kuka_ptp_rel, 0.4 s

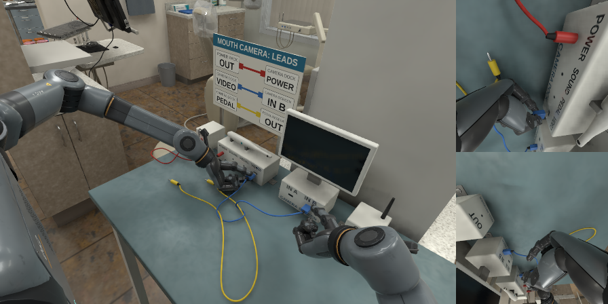R joints 46 85 -63 102 -45 39 -43, 582 -173 120, 62 77 -11, -31 12 -94, 10, tips 16 28 123, 25 66 125, 6 44 75, -13 40 66. L joints 65 65 -89 92 -65 16 -27, 635 75 41, 69 -72 -9, 15 2 99, 0, tips 21 -33 124, 24 -54 125, 6 -43 66, -13 -40 58. Torso joints 626. Base. Camera 160 -329 586, 56 58 -59, 74 -67 3

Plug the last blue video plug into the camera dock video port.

R: PTP_REL {A1 0.06, A2 -0.14, A3 -0.05, A4 -0.18, A5 -0.03, A6 0.07, A7 0.01}
L: PTP_REL {A1 -0.98, A2 -0.34, A3 1.19, A4 -1.14, A5 1.09, A6 0.82, A7 -1.81}
